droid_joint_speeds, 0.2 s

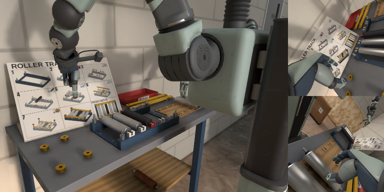R joints 146 63 11 114 30 -38 -131, 369 -290 69, -1 1 -100, 0 100 1, 40, tips 13 13 105, 20 65 106, 6 66 105, -8 34 56. L joints 170 18 -38 129 -27 -15 -56, 400 335 193, 0 -1 -100, -91 42 0, 29, tips 13 -11 104, 12 -67 105, 5 -37 62, -8 -34 55. Torso joints 712. Base. Camera -191 614 375, 67 -68 -29, -71 -71 2

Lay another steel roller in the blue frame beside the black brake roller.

[-0.15, 0.00, 0.00, -0.05, -0.09, 0.01, -0.05, 0.50, 0.000, 0.000, 0.000, 0.000, 0.000, 0.000, 0.000, 0.000, 0.000, 0.000, 0.000, 0.000, 0.01, -0.01, 0.00, 0.01, 0.00, 0.00, 0.00, 0.65, 0.000, 0.000, 0.000, 0.000, 0.000, 0.000, 0.000, 0.000, 0.000, 0.000, 0.000, 0.000, 0.000, 0.000, 0.000, 0.00]
